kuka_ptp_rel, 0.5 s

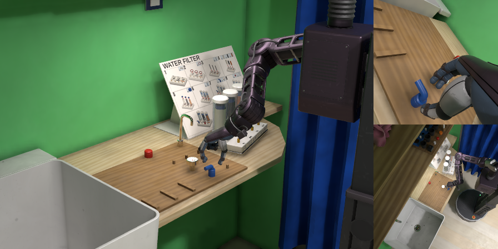R joints 77 13 -123 119 17 -78 111, 382 64 64, 8 3 -100, 94 34 8, 35, tips 12 16 105, 20 63 105, 5 63 106, -8 34 56, -18 33 50. Torso joints 720. Base. Camera -405 1247 733, 56 -75 -36, -80 -60 0

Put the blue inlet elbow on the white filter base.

PTP_REL {A1 -4.06, A2 -0.60, A3 -1.52, A4 -4.84, A5 -3.91, A6 2.20, A7 -0.32}
